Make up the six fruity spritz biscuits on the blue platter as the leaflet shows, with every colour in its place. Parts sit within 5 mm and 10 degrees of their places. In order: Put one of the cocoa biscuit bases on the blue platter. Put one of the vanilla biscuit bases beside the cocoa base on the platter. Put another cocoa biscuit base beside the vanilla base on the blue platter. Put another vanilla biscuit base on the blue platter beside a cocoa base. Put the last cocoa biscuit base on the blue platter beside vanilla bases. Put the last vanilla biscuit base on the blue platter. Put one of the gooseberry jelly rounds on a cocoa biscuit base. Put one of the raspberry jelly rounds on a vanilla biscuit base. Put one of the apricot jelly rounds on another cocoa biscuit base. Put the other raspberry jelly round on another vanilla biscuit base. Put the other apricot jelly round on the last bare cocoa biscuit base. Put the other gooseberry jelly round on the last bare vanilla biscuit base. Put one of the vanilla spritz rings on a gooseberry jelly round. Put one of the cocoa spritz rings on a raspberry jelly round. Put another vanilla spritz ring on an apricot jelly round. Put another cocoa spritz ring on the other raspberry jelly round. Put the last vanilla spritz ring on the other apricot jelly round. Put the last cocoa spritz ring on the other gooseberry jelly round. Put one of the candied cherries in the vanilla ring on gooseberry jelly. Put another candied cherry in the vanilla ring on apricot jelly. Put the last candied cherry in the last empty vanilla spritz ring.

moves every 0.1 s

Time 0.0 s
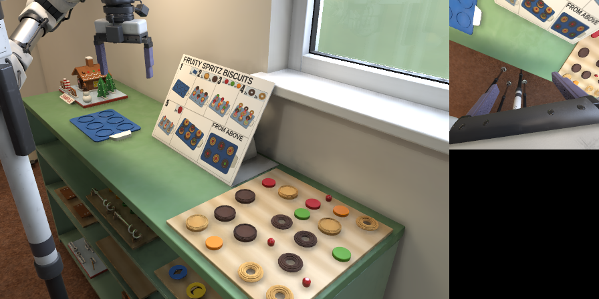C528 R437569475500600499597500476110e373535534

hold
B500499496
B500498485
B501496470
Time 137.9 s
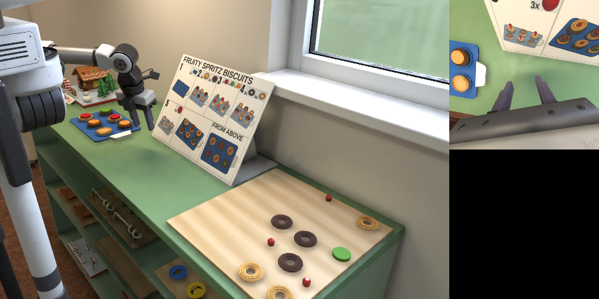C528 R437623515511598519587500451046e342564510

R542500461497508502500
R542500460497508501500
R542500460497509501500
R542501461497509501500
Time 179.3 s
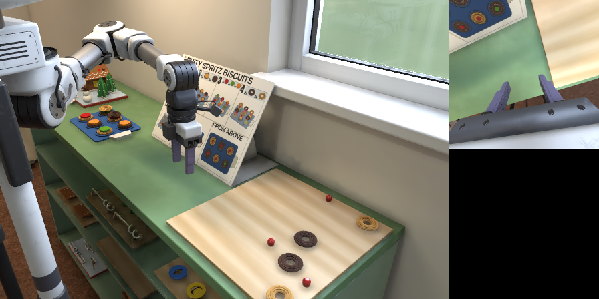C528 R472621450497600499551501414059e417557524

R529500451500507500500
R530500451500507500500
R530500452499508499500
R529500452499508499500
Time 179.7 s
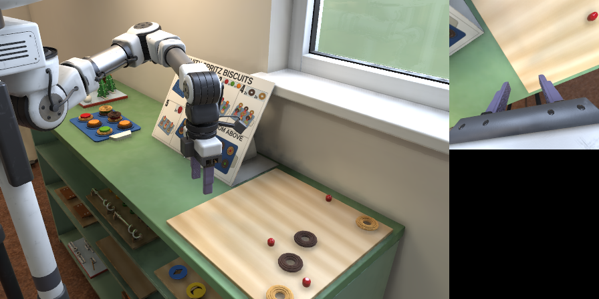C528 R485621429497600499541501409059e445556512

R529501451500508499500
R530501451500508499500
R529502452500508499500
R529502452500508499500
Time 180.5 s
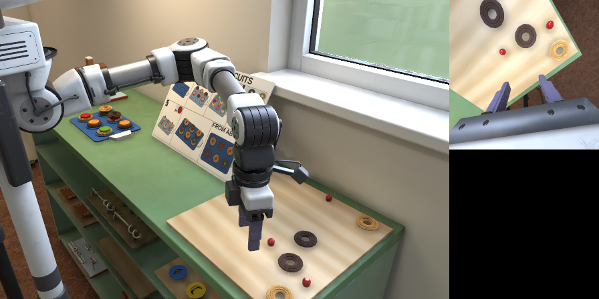C528 R509624387498600500518501402059e477559473

R529509454500508499500
R526511456500507499500
R521512465500505498500
R514511476
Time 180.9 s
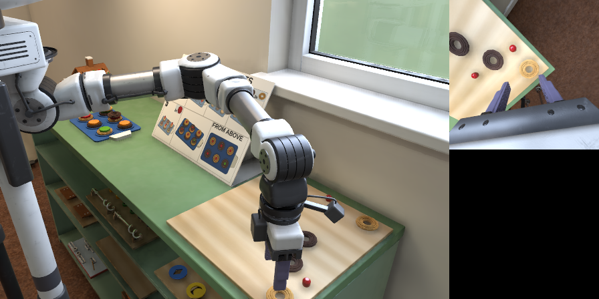C528 R519629369499600501509501400059e484563453

R508507488
R504503496
hold
hold
hold
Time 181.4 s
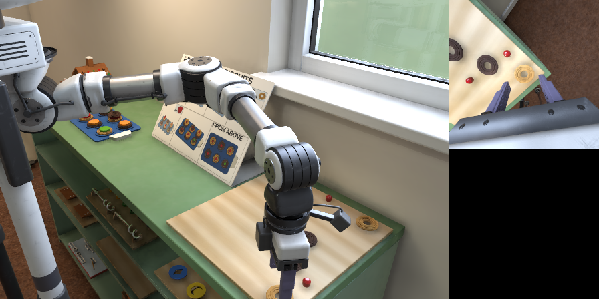C528 R520630367500600501509501400059e485564449

R501511500499501500500
R502521500
R502522501
R501517500
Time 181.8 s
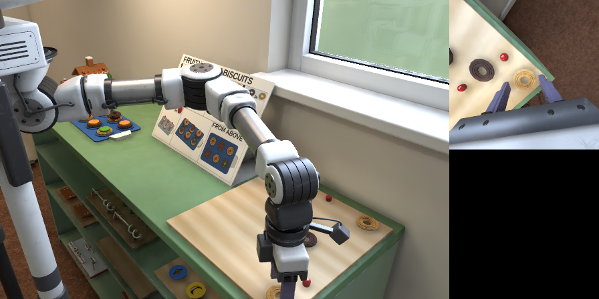C528 R521637367500600500509500400059e485568449

R500511500
R500507500
R500504500
hold
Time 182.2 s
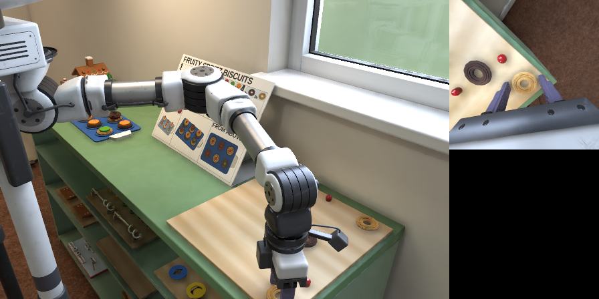C528 R521640367500600500509500400059e485569449

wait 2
R500499500500500500497
hold
R500500500
R500500500500500500497
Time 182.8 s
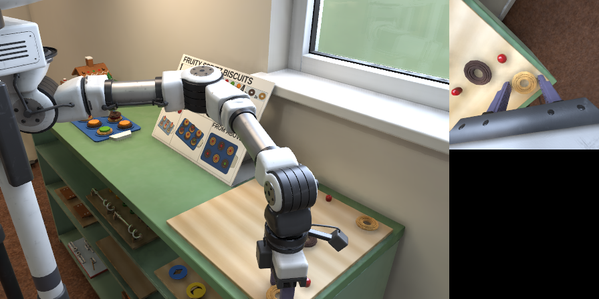C528 R521640367500600500509500400056e485569449

hold
R500500500500500500497
hold
R500500500500500500497
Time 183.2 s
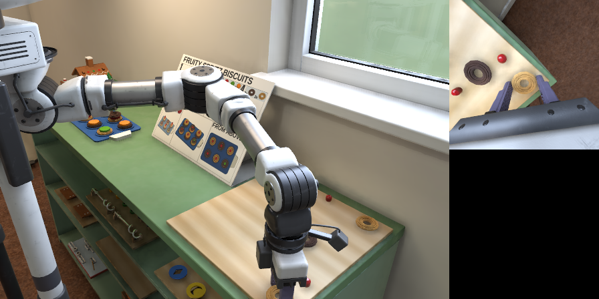C528 R521640367500600500509500400050e485569449

hold
R500500500500500500497
R500496500
R500487501
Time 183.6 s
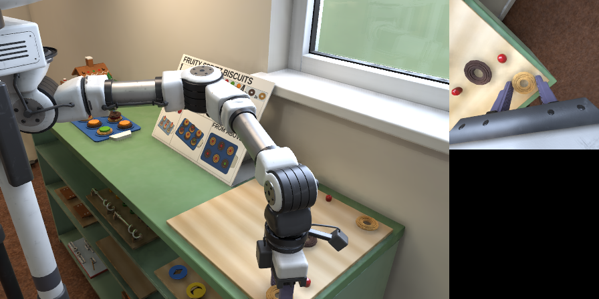C528 R521639367500600500509500400047e485569449

R497477506500500500497
R492470515500498500500
R485470527500496501500
R478477538500495501497
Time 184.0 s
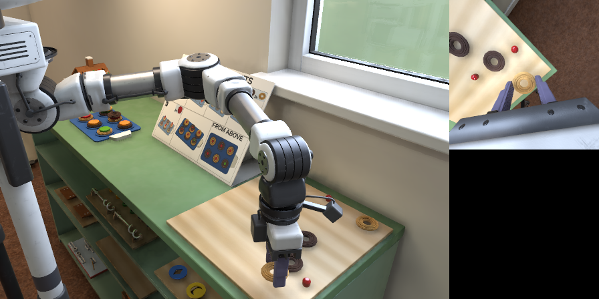C528 R517628374500600500511500401045e483562456

R474484544500494501500
R473488547500493501500
R472491547500493501500
R472494547500493501500
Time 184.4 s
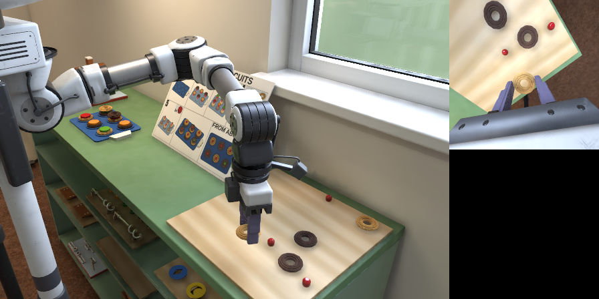C528 R506622393500600499521500402043e475558477

R472496548500493501497
R472498548500493501500
R471499548500493501500
R471499548500493501500
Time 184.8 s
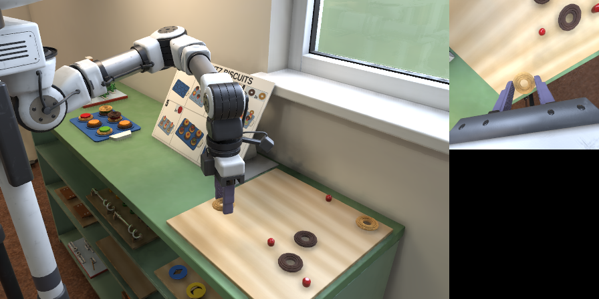C528 R494621414499600499531499405042e461555497

R472500548500493501500
R472501548500493501500
R471501548500494501500e449505534
R471501548500494501500
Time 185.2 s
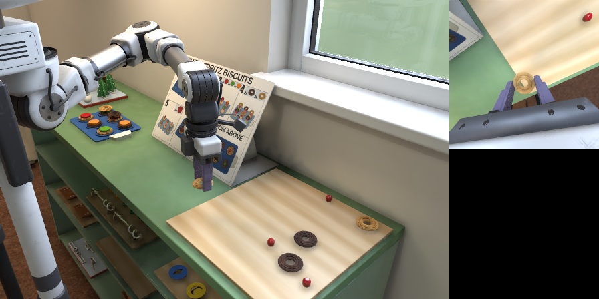C528 R482621434499600499540499408042e441556514

R472502548500493501500
R472501547500493501500
R472501547501493501500
R472501548501493500500
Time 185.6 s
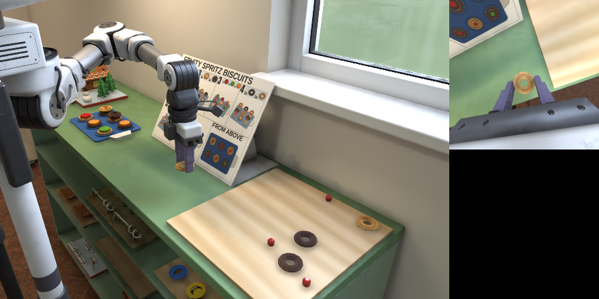C528 R470621455498600498549499413042e414557525

R471501548500493500500
R471501547500493501500
R472501547501493501500
R472501547501493501500
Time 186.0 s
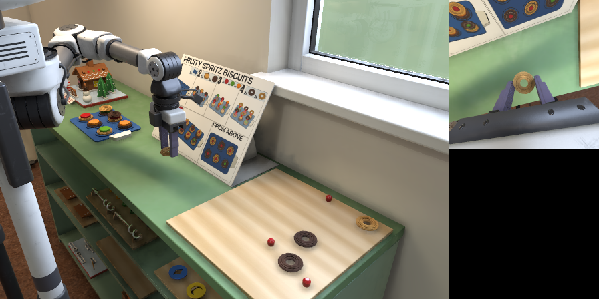C528 R458622475499600498558499419042e385560527

R471501547500493500500
R471501548500494500500
R471501548501494500500
R472500547501493501500
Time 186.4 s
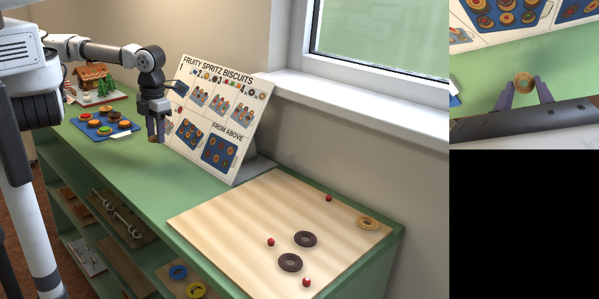C528 R446622496499600498566499425042e360562520

R472500547501493501500
R471500547501493500500
R471500547501493500500
R471500547500492500500
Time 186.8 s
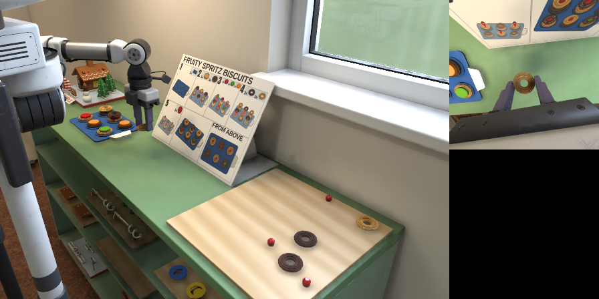C528 R434622516499600499573500432042e345564512

R471500547500492500500
R471499547501493500500
R472499547501493500500e489503491
R472500547501492500500e491505493
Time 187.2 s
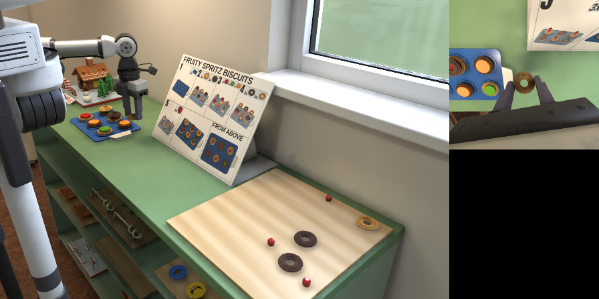C528 R422622537500600498580499441042e338565507

R472503546501493500500e495505496
R473506543501494501500e497504498
R478508535501496501500
R486508523501498500500
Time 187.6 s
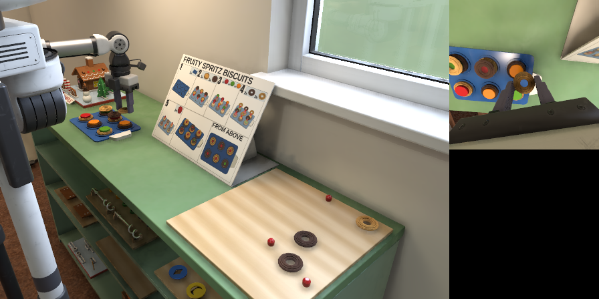C528 R411624555500600499585500448042e336567506

R493506512
hold
hold
hold
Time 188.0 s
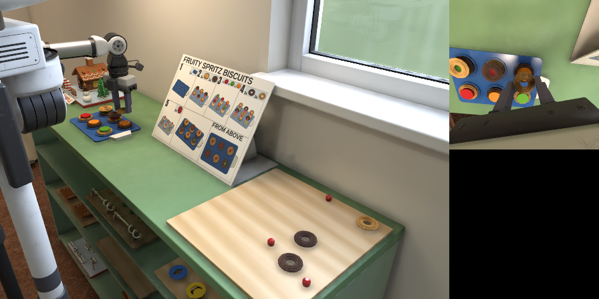C528 R409626558500600499586500449042e336568506

R500500500
R500501500
R500510500
R500520499500500501500
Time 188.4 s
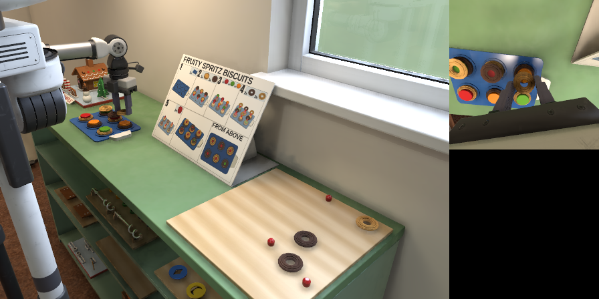C528 R409629558500600500586500449042e336569506

R500521499
R500516500
R500511500
R500507500
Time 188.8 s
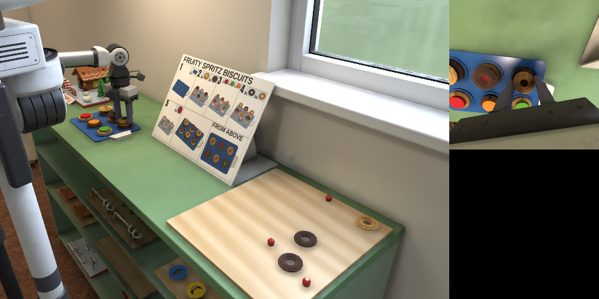C528 R409635558499600500586500449042e336572506

hold
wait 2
R500500500500500500518
hold
hold
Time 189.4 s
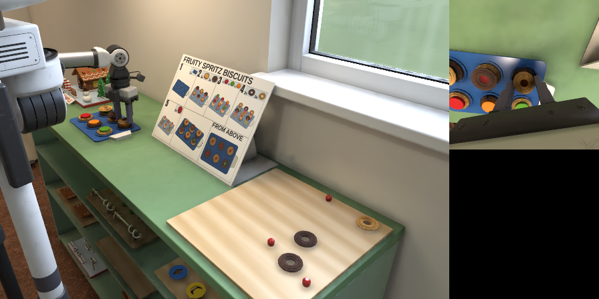C528 R409635558499600500586500449042e336573506

hold
hold
hold
hold
